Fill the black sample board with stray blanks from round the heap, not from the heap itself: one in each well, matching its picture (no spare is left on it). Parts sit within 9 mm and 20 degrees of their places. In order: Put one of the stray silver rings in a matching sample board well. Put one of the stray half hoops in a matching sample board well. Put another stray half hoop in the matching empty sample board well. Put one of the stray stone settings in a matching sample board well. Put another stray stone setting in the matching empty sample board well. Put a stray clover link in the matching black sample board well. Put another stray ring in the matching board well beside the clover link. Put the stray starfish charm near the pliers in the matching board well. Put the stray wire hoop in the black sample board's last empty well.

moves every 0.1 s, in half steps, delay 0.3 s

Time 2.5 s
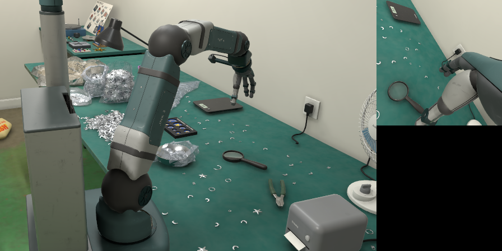C523 R549606582499600500554500584096t515488623i521606624m504606625e490543481

hold
R500496500
R500488500e500488500
R500474500e500474500
R500462500e500462500
R500452500e500458500
R500446500e498456499
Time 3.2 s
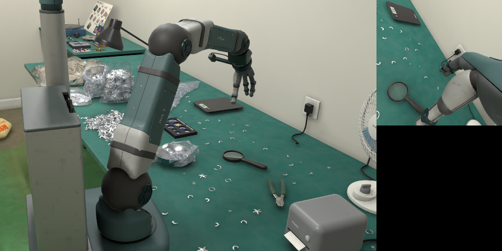C523 R549604582499600500554500584096t515488623i521606624m504606625e490543481

R501452498e500456500
R501456498e500456500
R500458500e500456500
R500456500e500456500
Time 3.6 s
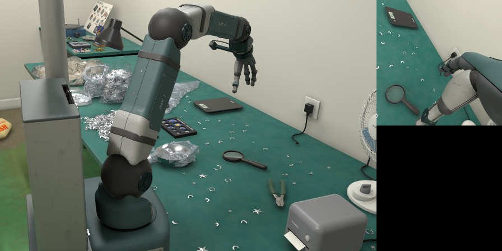C523 R549594582499600500554500584096t515488623i521606624m504606625e490534481

R500456500e500456500
R500458500e500456500
R500458500e500456500
R498456499e500456500
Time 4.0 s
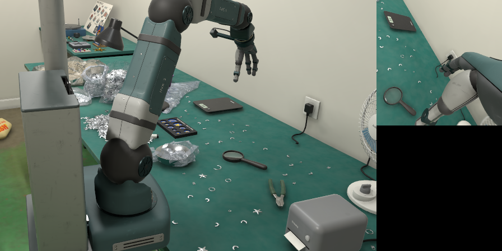C523 R549585582499600500554500584096t515488623i521606624m504606625e490525481

R500456500e500456500
R500456500e500456500
R501458498e500456500
R501460498e500456500
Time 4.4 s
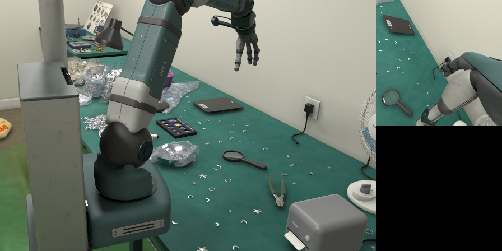C523 R549575582499600500554500584096t515488623i521606624m504606625e490515481

R500464500e500456500
R500476500e502466501
R500490500e500484500
hold
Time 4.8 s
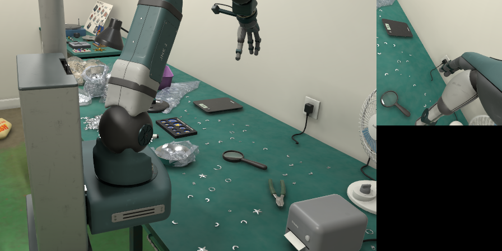C523 R549567582499600500554500584096t515488623i521606624m504606625e490506481

hold
hold
hold
E501500
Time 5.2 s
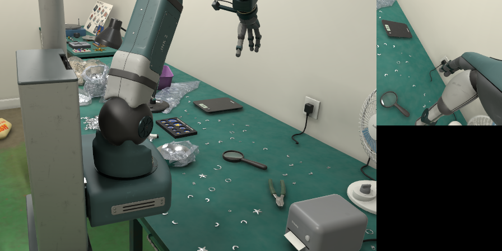C523 R549565582499600500554500584096t515488623i521606624m504606625e490502481

E512500
E535499
E566498
E598496
E625496
E647495
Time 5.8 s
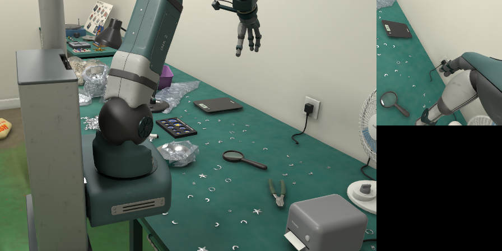C523 R549565582499600500554500584096t515488623i521606624m504606625e490502481

E660495
E664494
E658495
E643495
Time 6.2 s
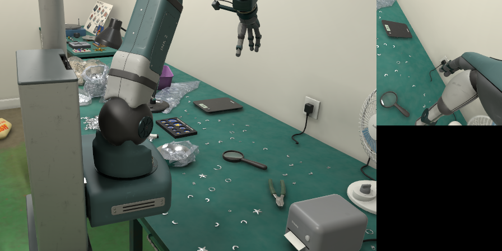C523 R549565582499600500554500584096t515488623i521606624m504606625e490502481

E620496
E591497
E557498
hold
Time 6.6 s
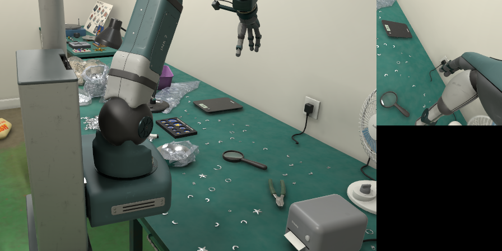C523 R549565582499600500554500584096t515488623i521606624m504606625e490502481

hold
hold
hold
hold
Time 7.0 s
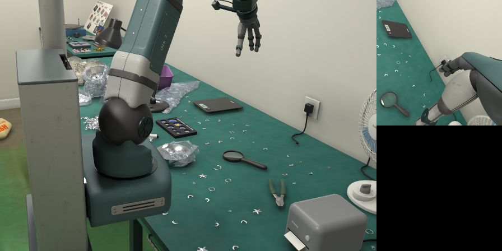C523 R549565582499600500554500584096t515488623i521606624m504606625e490502481

hold
R510504485500502500500
R519510470500506500500
R531518451500510500500
R540522438500512500500
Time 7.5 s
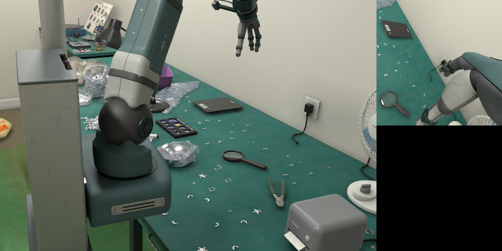C523 R549565582499600500554500584096t515488623i521606624m504606625e490502481

R550528423500516500500
R556532412500518500500
R560534410500520500500
R561532408500520500500
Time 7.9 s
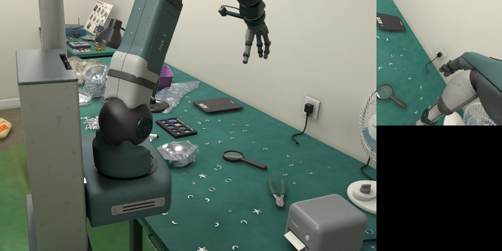C523 R555568573499600500559500580096t515488623i521606624m504606625e490500477

R559534407500520500500
R559534405498520499500
R557534404498520499500
R555536402500522500500
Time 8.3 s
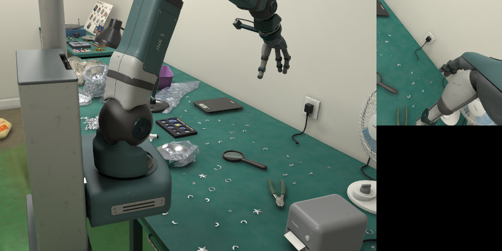C523 R566575555500600501570500571096t515488623i521606624m504606625e490498470

R553536403500522500500
R551536402498520499500
R548538400498520499500
R546538399501522498500
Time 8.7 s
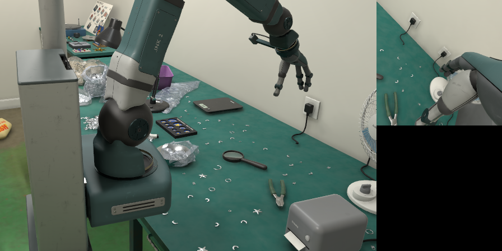C523 R579583533500600501582500558096t515488623i521606624m504606625e491497465

R544538398501522498500
R541538398498522499500
R540540397498522499500
R537540398498522499500
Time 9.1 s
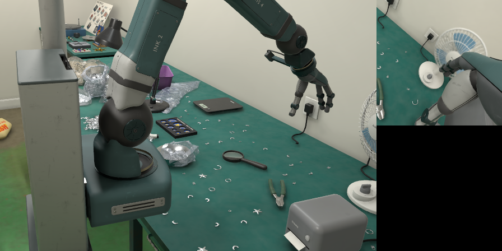C523 R587590516501600501589499546096t515488623i521606624m504606625e494497462

R534540396498522499500
R532540395498522499500
R529540395498522499500
R526542393500522500500
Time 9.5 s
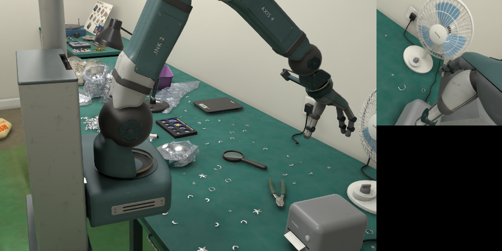C523 R596600493501600501596499529096t515488623i521606624m504606625e499498458

R523542394500522500500
R524540396498520499500
R521536404498518499500
R516532415498516499500
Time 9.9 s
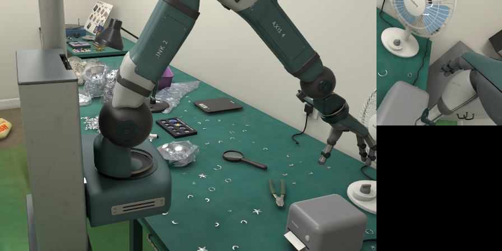C523 R601607474501600501599499516096t515488623i521606624m504606625e505500454

R513526432498514499500
R508518450500510500500
R506510473
hold
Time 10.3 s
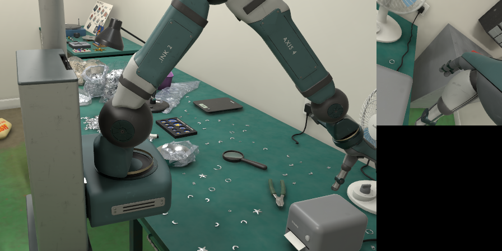C523 R606615455502600500600498502096t515488623i521606624m504606625e511503449

hold
hold
hold
hold
B496500503
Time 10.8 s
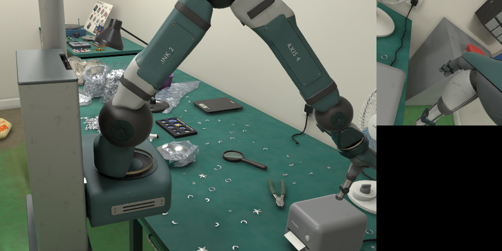C523 R607618448502600500600498497096t515488623i521606624m504606625e513505447

B489500507
B479500513
B471500518
B463499524
B456499528
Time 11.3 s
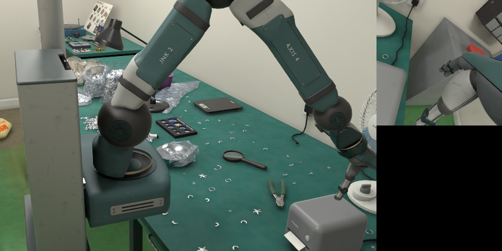C523 R605618449501600500600499498096t515488623i521606624m504606625e512505447

B450499531
B444498534
B438498540
R499498502 B434497541
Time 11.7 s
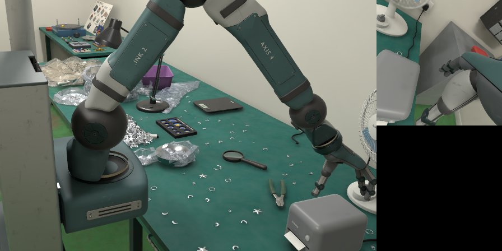C523 R591618453501600500600499505096t515488623i521606624m504606625e498505444

R497498500 B431497542
B429497544
B427497544
B427497545
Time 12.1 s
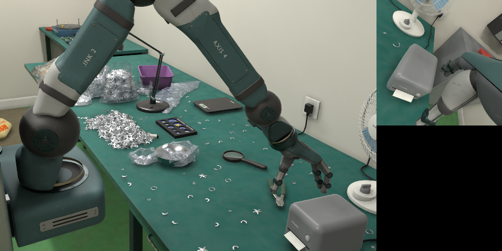C523 R569618456502600500599498514096t515488623i521606624m504606625e474505438

B428497544
B430497543
B432497541
B436497539
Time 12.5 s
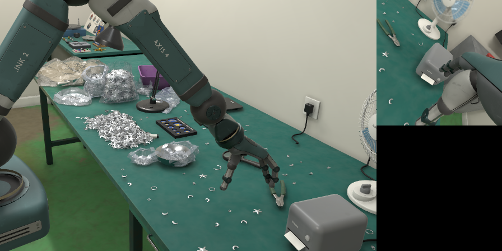C523 R535618458502600500596498529096t515488623i521606624m504606625e447505427

B441498536
B446498532
B453498529
B460499525
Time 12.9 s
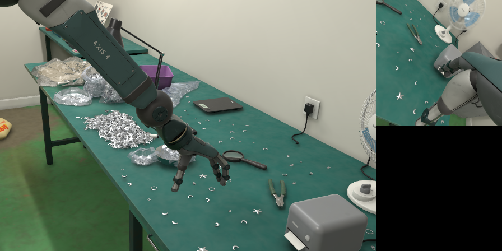C523 R507618455502600501591498541096t515488623i521606624m504606625e423505414

R503500501 B467499519
B474499515
R502500499 B483499511
B492499504
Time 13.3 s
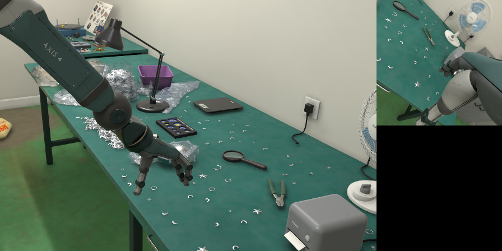C523 R489618451502600501588498548096t515488623i521606624m504606625e407505402

R503502501500500500500 B501499504
B508499512
B515500525
R499502503 B521500537
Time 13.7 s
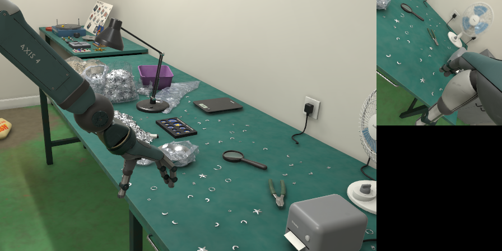C523 R480617448502600501586498551096t515488623i521606624m504606625e402505397

R499502503 B527501547
B533501556
R499500503 B538502564
B543503571
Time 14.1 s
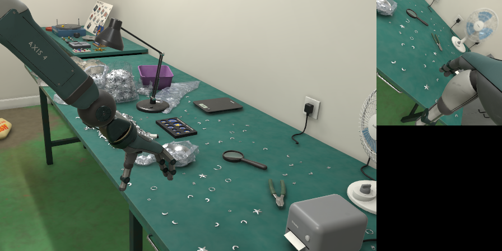C523 R479618456502600501584498554096t515488623i521606624m504606625e403505404

B547503577
B550504580
B552504584
R498498500 B553505586
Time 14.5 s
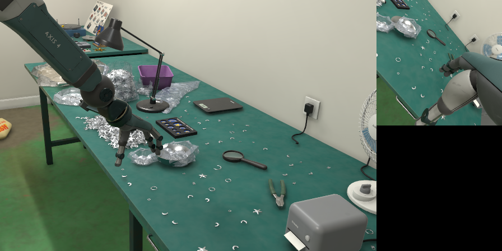C523 R470618487501600501574498567096t515488623i521606624m504606625e403505425

B554505585
B553505584
B552505580
B549505575
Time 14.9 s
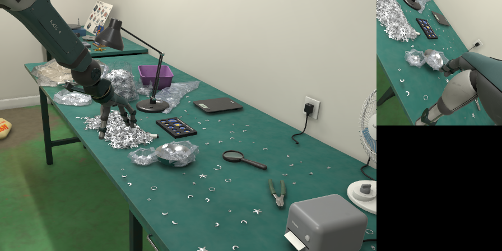C523 R445618534501600502554498584096t515488623i521606624m504606625e397505453

B545504568
B541504561
R501500498 B537503554
B532503546
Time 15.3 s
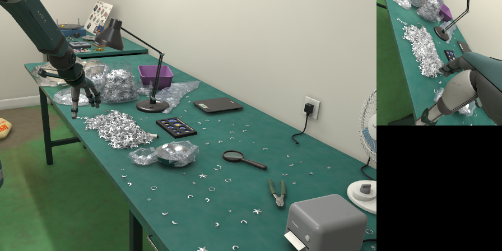C523 R412618570500600502532498595096t515488623i521606624m504606625e385505480

B525502536
R501498498 B518502526
B512501517
R503498499
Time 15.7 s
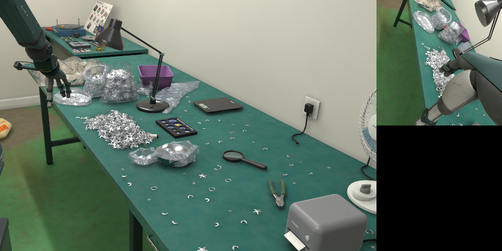C523 R383618590500600502516498599096t515488623i521606624m504606625e372505497

B505501499
B511501490
B522501479
R500504504 B531500465
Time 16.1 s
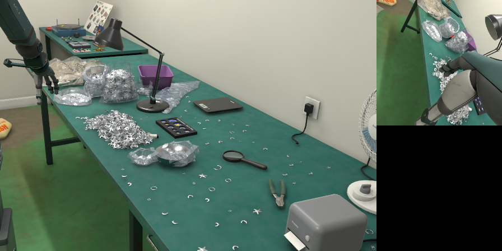C523 R374618596500600502511498599096t515488623i521606624m504606625e368505503

B540499452
B548498443
B555497437
R501502503 B560496431
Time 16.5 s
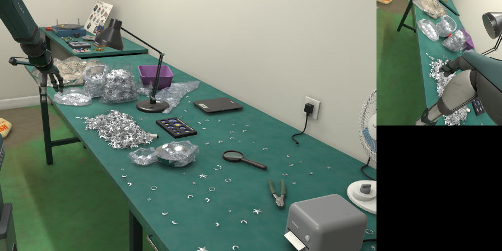C523 R378618603500600502515498599096t515488623i521606624m504606625e368505510

B565496426
B569495424
B571494422
B572494421
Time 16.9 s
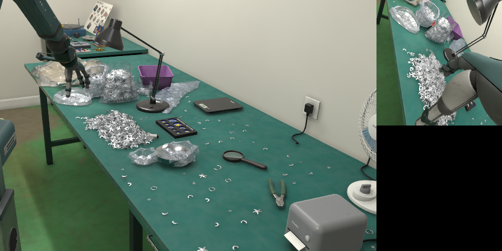C523 R399618621501600502531498595096t515488623i521606624m504606625e373505531

B571494425
B569494428
B566494432
B561495438
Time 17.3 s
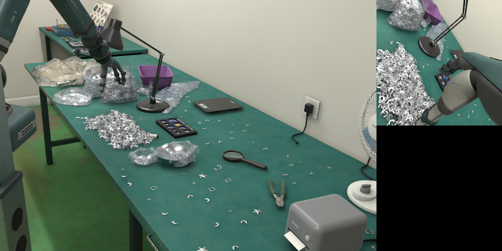C523 R430618639501600501551498586096t515488623i521606624m504606625e385505557

B555496446
B548496453
B540497461
R500498498 B532497470
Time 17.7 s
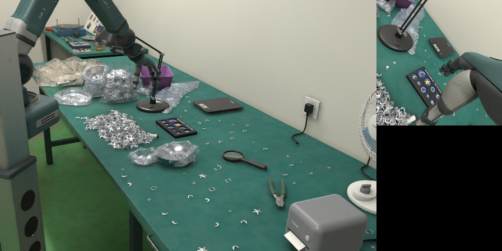C523 R462618649501600501568498574096t515488623i521606624m504606625e401505578

R498498499 B523498480
B513498490
R498498499
hold
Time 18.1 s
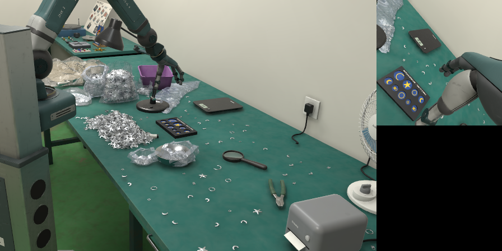C523 R483618652501600501576498564096t515488623i521606624m504606625e414505589

hold
hold
R501502502
hold
